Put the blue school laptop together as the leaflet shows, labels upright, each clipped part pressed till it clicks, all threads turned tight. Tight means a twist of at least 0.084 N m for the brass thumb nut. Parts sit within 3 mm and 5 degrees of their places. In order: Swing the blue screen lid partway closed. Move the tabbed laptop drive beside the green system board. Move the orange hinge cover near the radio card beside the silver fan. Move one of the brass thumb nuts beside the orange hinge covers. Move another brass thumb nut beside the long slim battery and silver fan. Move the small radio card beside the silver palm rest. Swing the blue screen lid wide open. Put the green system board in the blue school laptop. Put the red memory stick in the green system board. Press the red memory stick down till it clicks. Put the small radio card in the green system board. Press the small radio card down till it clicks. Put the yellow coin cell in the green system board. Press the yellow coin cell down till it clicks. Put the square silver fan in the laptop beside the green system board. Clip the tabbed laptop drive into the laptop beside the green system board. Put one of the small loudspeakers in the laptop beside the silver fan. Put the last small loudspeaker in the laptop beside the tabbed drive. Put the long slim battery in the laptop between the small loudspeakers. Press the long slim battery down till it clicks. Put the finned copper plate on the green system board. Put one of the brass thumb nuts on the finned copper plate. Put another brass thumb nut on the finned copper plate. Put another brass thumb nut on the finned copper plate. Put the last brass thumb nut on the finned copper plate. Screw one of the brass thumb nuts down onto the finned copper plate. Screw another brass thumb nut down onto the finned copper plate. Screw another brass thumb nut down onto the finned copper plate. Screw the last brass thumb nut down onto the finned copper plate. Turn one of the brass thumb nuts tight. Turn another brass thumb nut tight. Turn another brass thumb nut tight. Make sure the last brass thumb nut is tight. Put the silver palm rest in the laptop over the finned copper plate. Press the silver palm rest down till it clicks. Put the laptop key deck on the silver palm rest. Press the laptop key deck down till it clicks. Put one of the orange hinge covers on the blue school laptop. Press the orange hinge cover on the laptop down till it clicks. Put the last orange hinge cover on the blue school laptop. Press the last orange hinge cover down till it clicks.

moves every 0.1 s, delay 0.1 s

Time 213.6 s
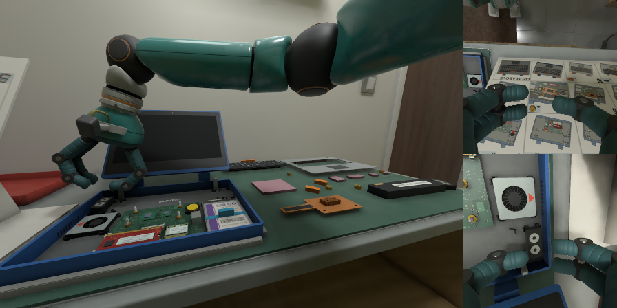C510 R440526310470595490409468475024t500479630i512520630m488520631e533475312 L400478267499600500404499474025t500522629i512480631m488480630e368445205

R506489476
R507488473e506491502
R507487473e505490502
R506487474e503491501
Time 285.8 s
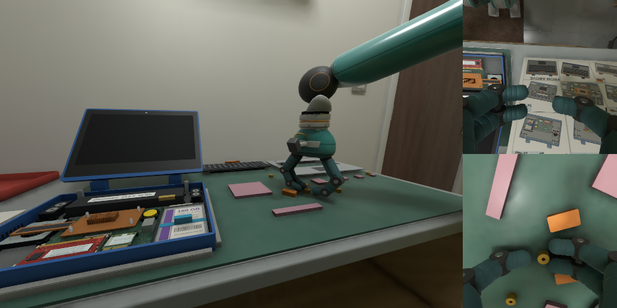C510 R544538331500600499436500576019t500481630i512517631m488517630e606452299 L400478267499600500404499474025t500522629i512480631m488480630e368445205

R500506500
R500505500
R500500500
hold
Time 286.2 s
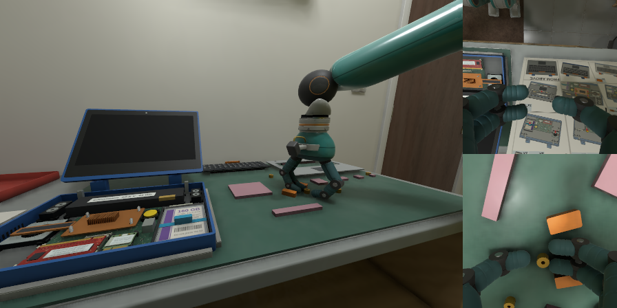C510 R544539331500600500436500576019t500481629i512517630m488517630e606453300 L400478267499600500404499474025t500522629i512480631m488480630e368445205

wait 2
Rt500501500
hold
Rt500505500i500495500m500495500
R500501500
Rt500504500i500495500m500495500
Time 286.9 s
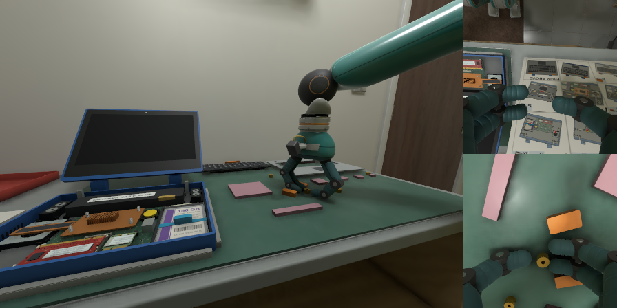C510 R544538331500600500436500576014t500484629i512515631m488515631e606453299 L400478267499600500404499474025t500522629i512480631m488480630e368445205

R501502500t500503500i500495500m500495500
Rt500503500i500495500m500495500
Rt500498500i500495500m500501500
Ri500495500m500501500
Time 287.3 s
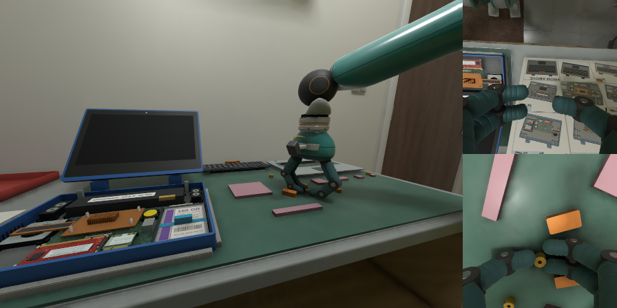C510 R544538331500600500436500576006t500487630i512510631m488511631e606453299 L400478267499600500404499474025t500522629i512480631m488480630e368445205

Rt500499500i500498500m500499500
Rt500503500i500501500m500498500
Rt500504499i500499499m500497499
hold
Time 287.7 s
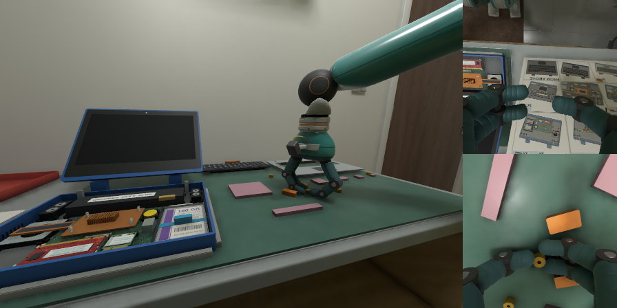C510 R544538331500600500436500576006t500486629i512507630m488511630e606453299 L400478267499600500404499474025t500522629i512480631m488480630e368445205

Rm500496499
hold
hold
R500492500t500503499
R498484499
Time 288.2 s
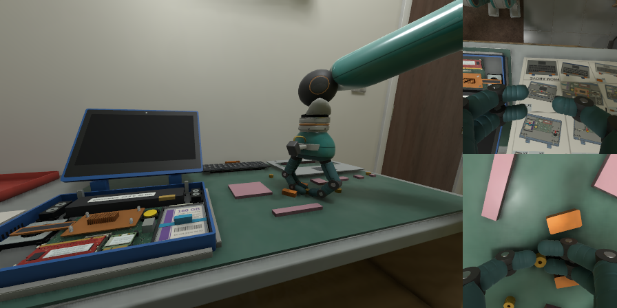C510 R544537331500600499436501576004t500487629i512506629m488511631e606452299 L400478267499600500404499474025t500522629i512480631m488480630e368445205

R491477496
R481476492
R467483487499499500500i500499500m500495498
R457493484e473496517
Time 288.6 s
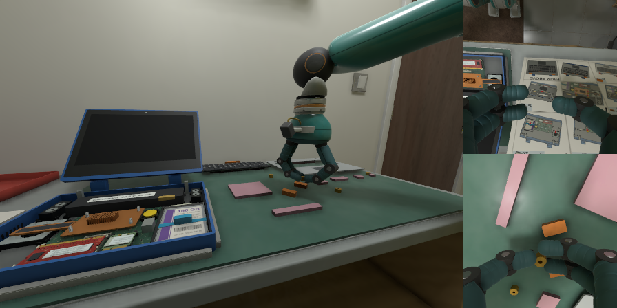C510 R536528328500600499435501576004t500488629i512506629m488511631e602450301 L400478267499600500404499474025t500522629i512480631m488480630e368445205

R453498482500499500500e466496519
R452499480500498500500e464496518
R451500480
R451500480500499501500
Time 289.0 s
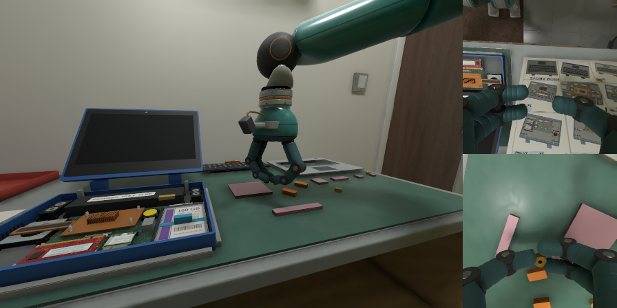C510 R518527320501600499434501575004t500488630i512505629m488511631e590448307 L400478267499600500404499474025t500522629i512480631m488480630e368445205

R452500480500499501500
R452500481500499500500
R452499481500498500500e453500508
R452500480e453498504 Le500499499
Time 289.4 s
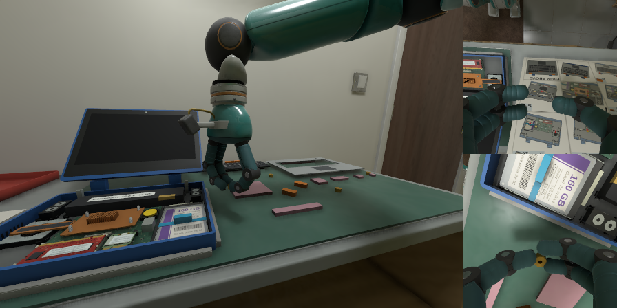C510 R497527311501600499432501574004t500488630i512505629m488511631e571449313 L400478267499600500404499474025t500522629i512480631m488480630e368445205

R452500480500499501500e452500501
R452499480500499501500e454500498
R453502480
R452499481500498501500
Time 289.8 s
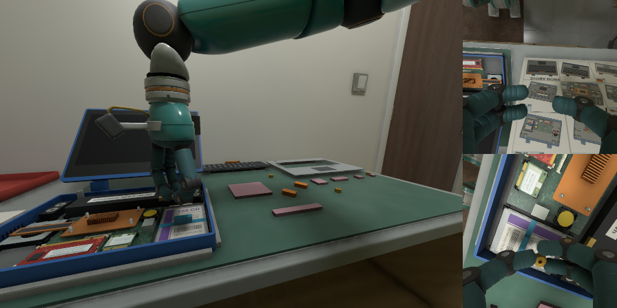C510 R473528301501600499431501573004t500488630i512505629m488511631e544450313 L400478267499600500404499474025t500522629i512480631m488480630e368445205

R452500481
R452500483e453505486
R454500486501499500500e456503483
R459501489e462506483
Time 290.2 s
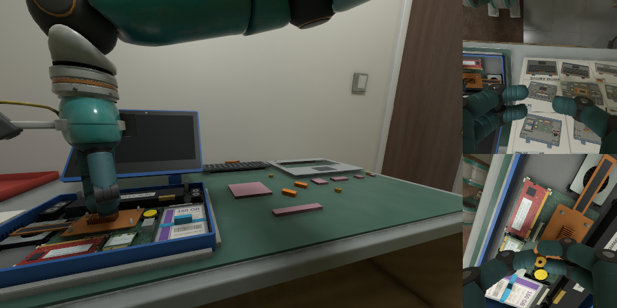C510 R453528293501600499430501571004t500488630i512505629m488511631e524452307 L400478267499600500404499474025t500522629i512480631m488480630e368445205

R472506493500499501500e474508488
R487511497
R496508500
hold
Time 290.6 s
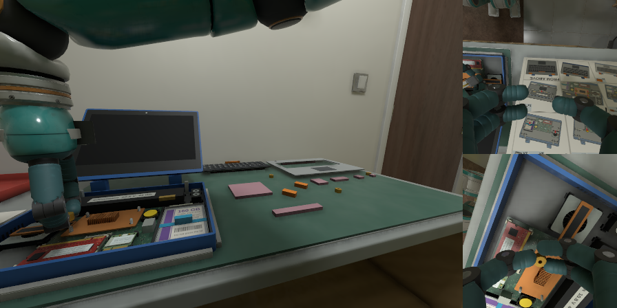C510 R445531291501600499429501570004t500488630i512505629m488511631e516455303 L400478267499600500404499474025t500522629i512480631m488480630e368445205

R500500500
hold
R500501500
R500502501
R500504502501500500500
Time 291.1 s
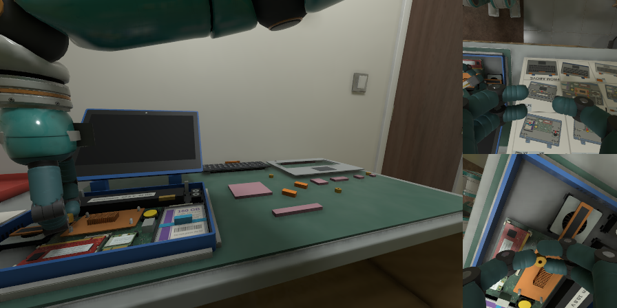C510 R445531291500600499429501570004t500488630i512505629m488511631e516456303 L400478267499600500404499474025t500522629i512480631m488480630e368445205

R500504502
R500504501
R500503501
R500503500
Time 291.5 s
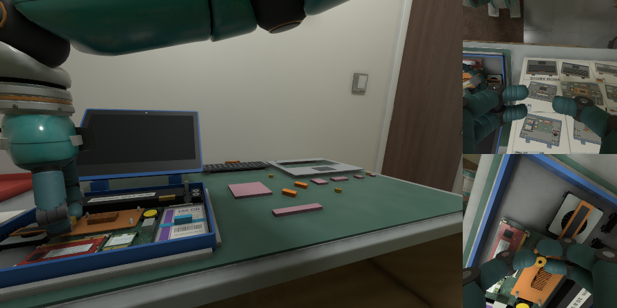C510 R445533292500600500429500570004t500488630i512505629m488511631e516457303 L400478267499600500404499474025t500522629i512480631m488480630e368445205

R499503500
hold
R500501500
hold
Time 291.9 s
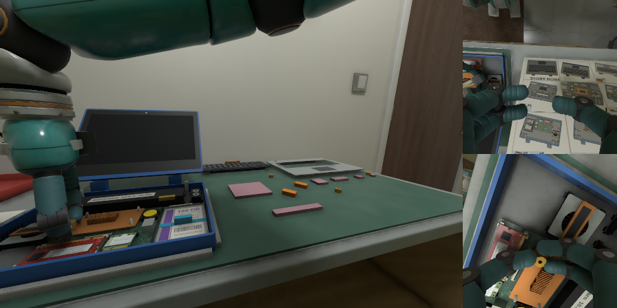C510 R444534292500600500429500570004t500488630i512505629m488511631e516457303 L400478267499600500404499474025t500522629i512480631m488480630e368445205

hold
Rt500501500m500497499
Rt500500499m500500501
Rt500498500i500502500m500502500
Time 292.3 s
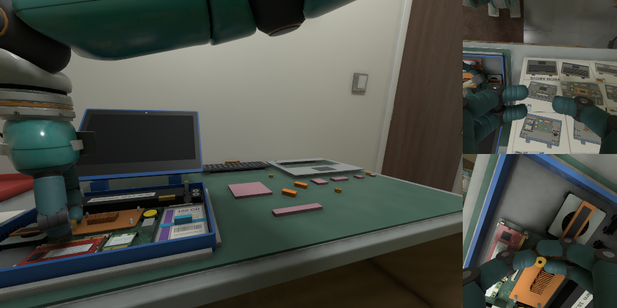C510 R444534292500600500429500570004t500487630i512505629m488511631e516457303 L400478267499600500404499474025t500522629i512480631m488480630e368445205

Rt500497500i500503500m500503500
Rt500496500i500505500m500504499
Rt500496500i500506500m500504500
Rt500498500i500507501m500502500
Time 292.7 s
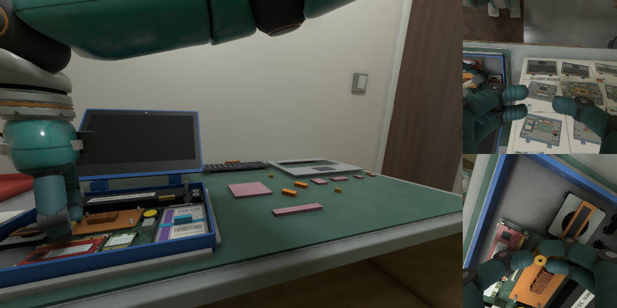C510 R444534292500600500429500570011t500484630i512509629m488514631e516457303 L400478267499600500404499474025t500522629i512480631m488480630e368445205

Rm500501500
Rt500501500m500500499
hold
hold
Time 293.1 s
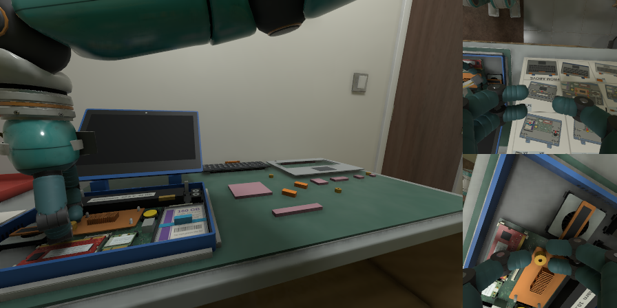C510 R444534292500600500429500570015t500484630i512515630m488516630e516457303 L400478267499600500404499474025t500522629i512480631m488480630e368445205

Ri500501500
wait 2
R500495500
R500489500
R500487500
R500489500
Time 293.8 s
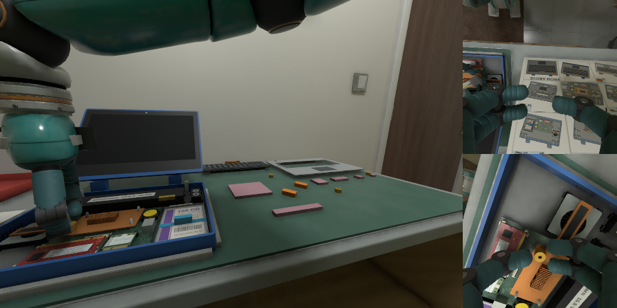C510 R444531292500600500429500570015t500484630i512515630m488516630e516455303 L400478267499600500404499474025t500522629i512480631m488480630e368445205

R500493500
hold
hold
hold
